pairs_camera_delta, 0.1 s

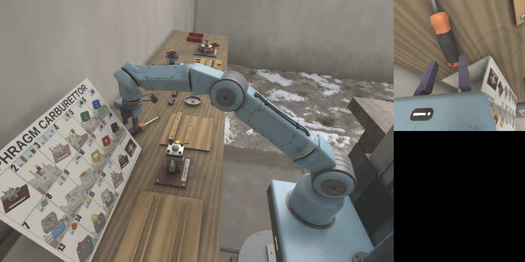R -235 -20 863, -9 79 60, 83 39 -39, 42. Camera 579, 8 -79 -60

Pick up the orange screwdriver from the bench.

position x=-1 y=+11 z=+7 rotation rx=-0.1 ry=+0.4 rz=+0.3
